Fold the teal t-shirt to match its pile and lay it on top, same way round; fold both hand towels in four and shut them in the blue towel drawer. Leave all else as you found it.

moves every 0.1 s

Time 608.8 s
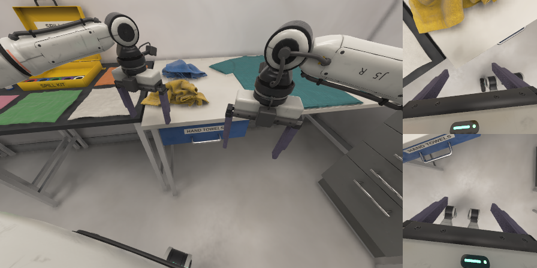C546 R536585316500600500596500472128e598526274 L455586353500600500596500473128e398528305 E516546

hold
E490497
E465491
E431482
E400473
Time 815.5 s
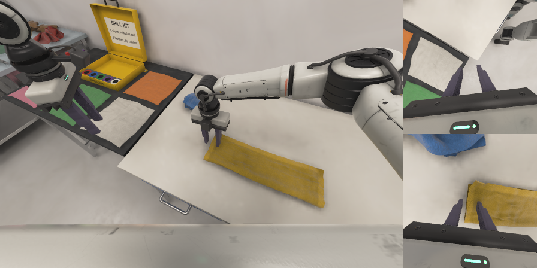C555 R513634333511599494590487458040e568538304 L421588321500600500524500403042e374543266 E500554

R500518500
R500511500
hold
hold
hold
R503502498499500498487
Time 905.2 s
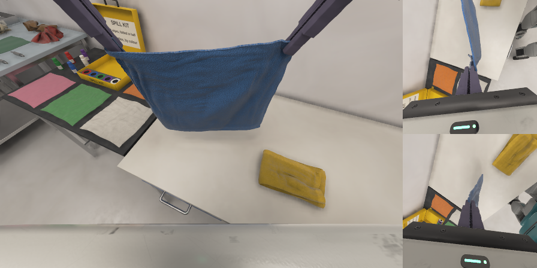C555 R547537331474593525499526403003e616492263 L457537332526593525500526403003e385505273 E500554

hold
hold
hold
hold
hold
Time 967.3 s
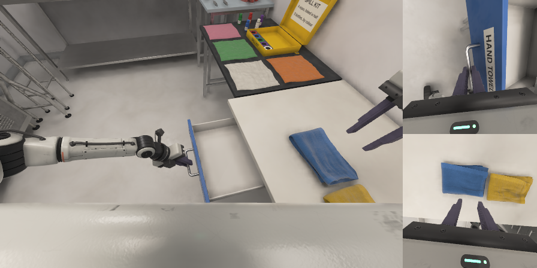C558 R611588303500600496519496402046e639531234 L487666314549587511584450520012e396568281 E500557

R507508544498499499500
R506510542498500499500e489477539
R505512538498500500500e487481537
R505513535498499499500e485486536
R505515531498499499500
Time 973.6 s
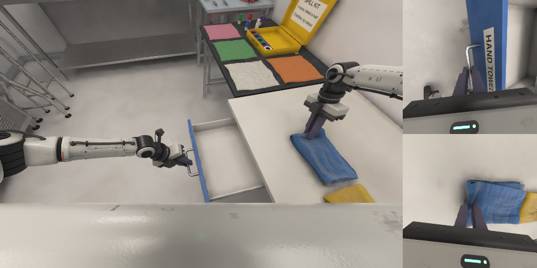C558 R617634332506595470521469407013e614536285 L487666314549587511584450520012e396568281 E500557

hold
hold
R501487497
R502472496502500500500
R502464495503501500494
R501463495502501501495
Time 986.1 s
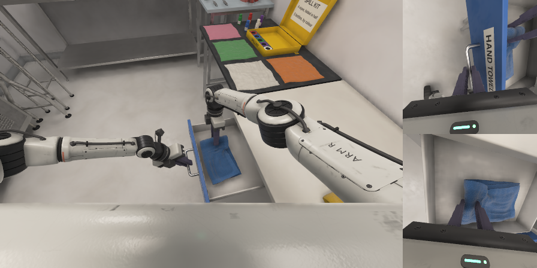C558 R519662342505597477521476405030e544563297 L487667314549587511584450520012e396568281 E500557

R497499514506500502500
R497496515507500502500
R497491514507500501500
R498486511505500501500
R498483506504500501500
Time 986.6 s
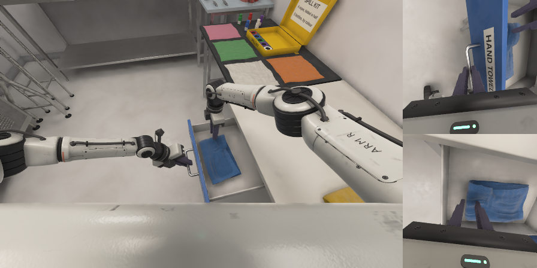C558 R517657349503599488521487403030e551558301 L487667314549587510584450520012e396568281 E500557

R499481502503500501500
R500481500502500501500
R500482499
R500483498501500500500e511482504
R501483496
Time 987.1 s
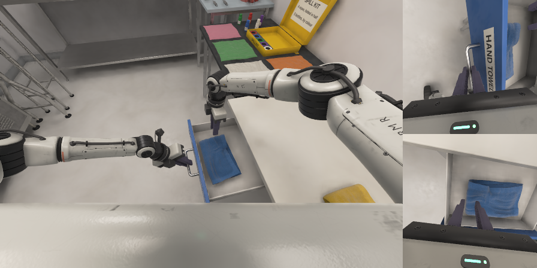C558 R517647349502600492522492403030e560547304 L487666314549587510584450520012e396568281 E500557

R502482494
R502482493500500501500
R501483491501500501500
R502483490
R502487492
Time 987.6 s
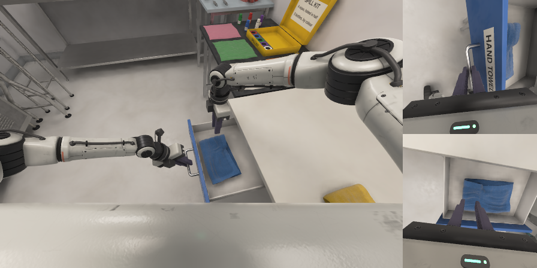C558 R518637344501600493522493403030e569538305 L487666314549587510584450520012e396568281 E500557

R501495496
hold
R500501500500500500500
hold
R500500500500500500516
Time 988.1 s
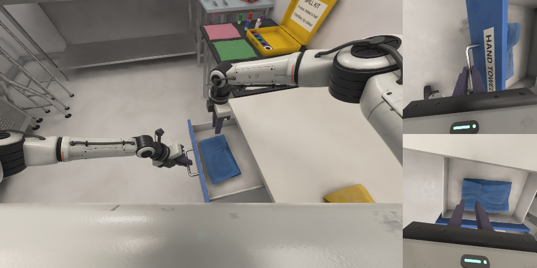C558 R518637344501600493522493403030e570537305 L487666314549587511584450520012e396568281 E500557

R506488496
R515471489
R522462485499500500500
R525463482
R527470481
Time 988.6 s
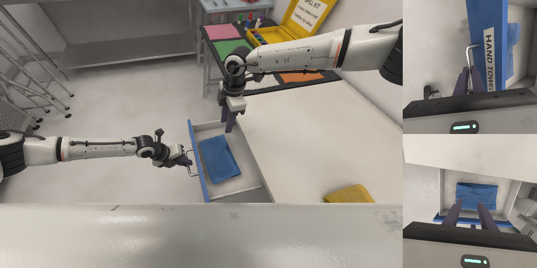C558 R528621337501600493522493403046e583526302 L487666314549587510584450520012e396568281 E500557

R528478481498500499500e529481488
R530486480e529484486
R531490479e529488485
R534493478498500500500
R536494477
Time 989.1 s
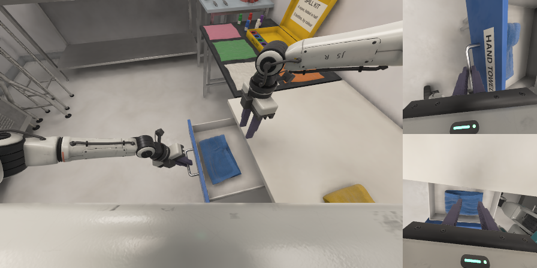C558 R546614325501600491522491403046e600519294 L487666314549587510584450520012e396568281 E500557

R537494476498500499500
R538495475498500499500
R539496475
R541496475498500499500
R541497474
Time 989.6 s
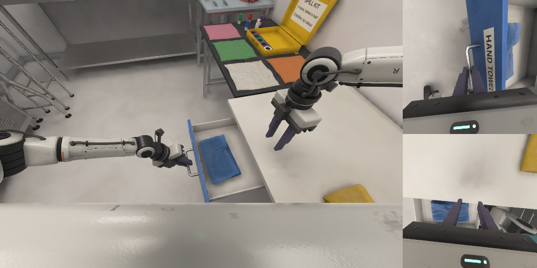C558 R567612311502599489522489403046e619518278 L487666314549587510584450520012e396568281 E500557

R540497475e531511461
R540498475498500500500
R540499475
R539499476499500499500e520517458
R538500476498500499500e517519458
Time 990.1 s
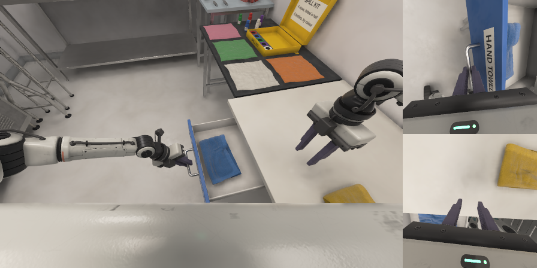C558 R589611298502599487522487403046e634525254 L487666314549587510584450520012e396568281 E500557

R537503477498500499500
R537506477
R536510477499500499500
R536513477498500499500
R536516478
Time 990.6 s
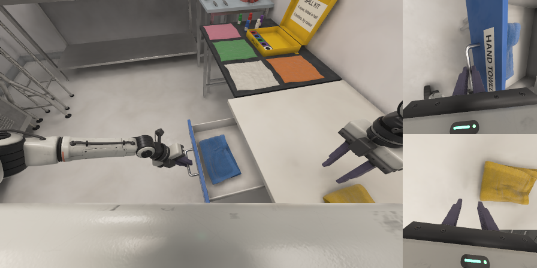C558 R609616285503599485522484404046e639535231 L487666314549587510584450520012e396568281 E500557

R536518478499500499500
R535520478499500499500
R535521478e496511472
R526516484499500499500e497508480
R511507493e498505493
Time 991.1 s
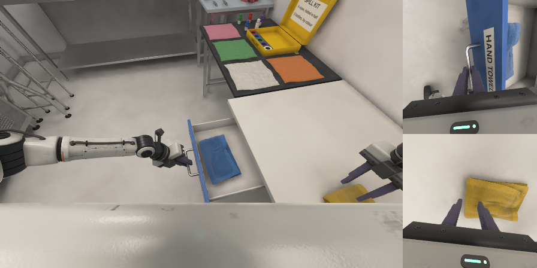C558 R625625275503599483521483404046e638540215 L487666314549587510584450520012e396568281 E500557

R502501499e500500499
hold
hold
hold
hold
R500514501
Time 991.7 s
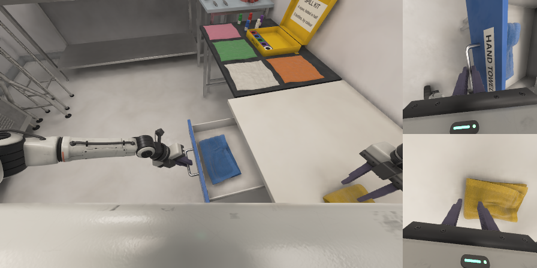C558 R625625275504598483521483404046e638540215 L487666314549587510584450520012e396568281 E500557

R500527501e503490514
R500525501e503490514
R499515500e501495509
R500507500
R500504501
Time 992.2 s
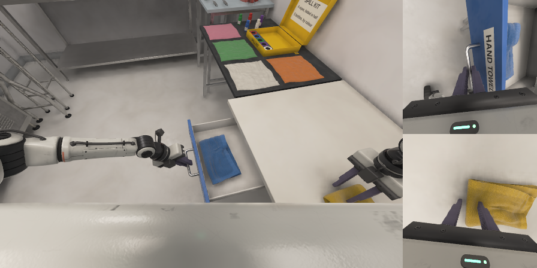C558 R625635275504598483521482404046e639537220 L487667314549587511584450520012e396568281 E500557

hold
R500503500
hold
hold
R500502497498500500488
R501502495496500499500
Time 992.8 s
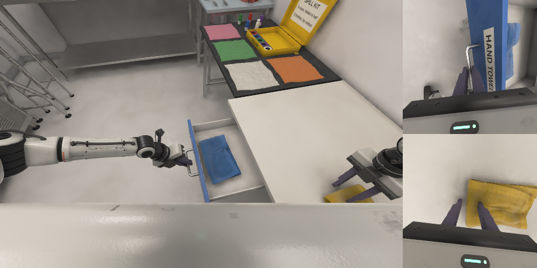C558 R625635275504598481521481404046e639537222 L487667314549587511584450520012e396568281 E500557

R501502496496500499500
hold
R500502500500500500497
hold
R500502500501500501500
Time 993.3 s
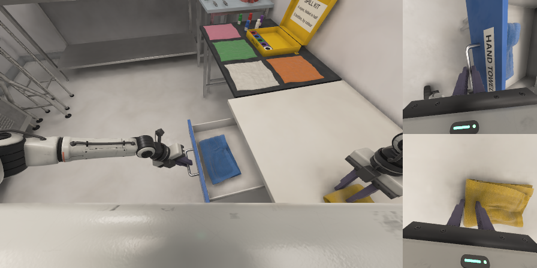C558 R625635273506597477521476405032e639536224 L487667314549587511584450520012e396568281 E500557

hold
hold
R501502498498500499490
R501502495496500499500
R501502496497500500500
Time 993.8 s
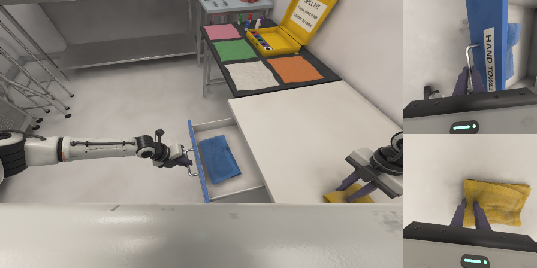C558 R626635273506597475521474406023e639536225 L487667314549587511584450520012e396568281 E500557

hold
hold
hold
hold
R501502496497500499490
R501502495496500499490
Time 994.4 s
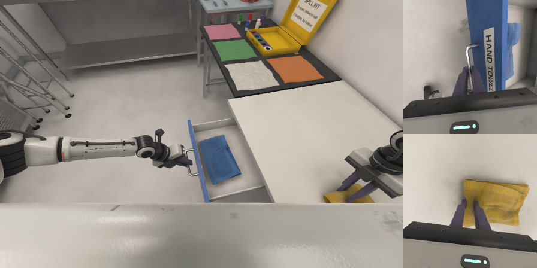C558 R626635272506596472521472406023e639536226 L487667314549587511584450520012e396568281 E500557

R501502496497500499490
R501502497499501500492
R501503498500501500492
R500502499500500500492
hold
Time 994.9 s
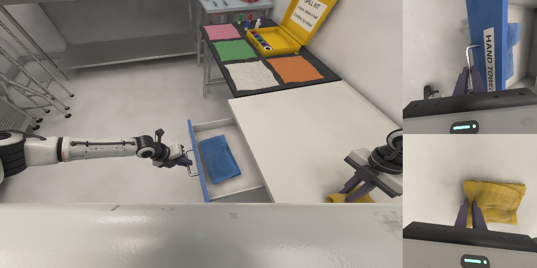C558 R626635271507595470520469407012e639536227 L487667314549587511584450520012e396568281 E500557

R500503499500500501494
R500503499500500501494
R500503499500500500494
hold
hold
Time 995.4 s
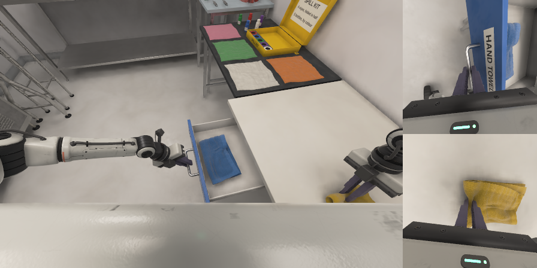C558 R626635271507595470521469407011e639536228 L487667314549587511584450520012e396568281 E500557

R500488499501500501500
R500472499502500501500
R500465499502500501500
R500464500502500500500
R499464502502500500500
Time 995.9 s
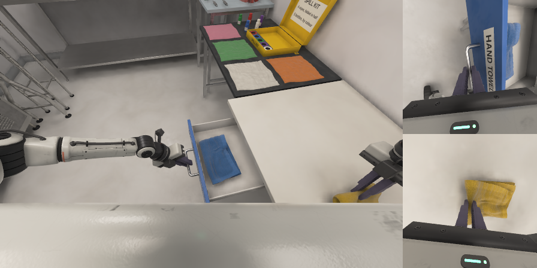C558 R626621271506596474521473406010e639537218 L487667314549587511584450520012e396568281 E500557

R499464503503500501500
R498463505503500501500
R496464506503500501500
R495465507503500501500
R495466508503500501500
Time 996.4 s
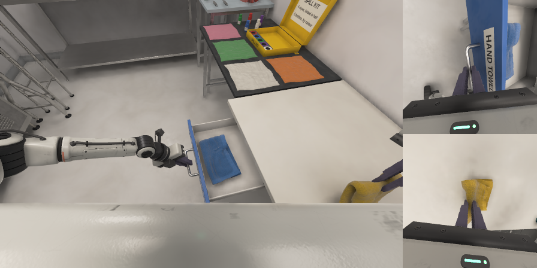C558 R624601274504598480521480404010e638538214 L487667314549587511584450520012e396568281 E500557

R493468510504500501500
R491470513504500501500e501501511
R487470517504500501500e503499516
R483470520504500501500
R479472521504500501500
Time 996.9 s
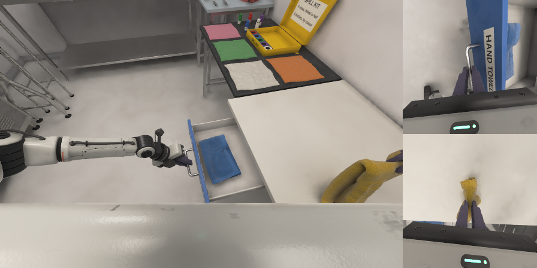C558 R618584282503599488522488403009e639536221 L487666314549587511584450520012e396568281 E500557

R477475522504500501500
R475483519504500501500
R473490514504500502500
R471495510504500502500
R469498508503500501500
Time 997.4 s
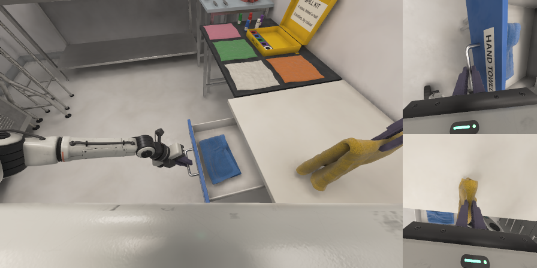C558 R604575291501600496522496403009e639531232 L487666314549587511584450520012e396568281 E500557

R467500507502500501500
R466501507502500501500
R464500507503500501500
R463500508503500501500e495487523
R462500508503500501500e493484525
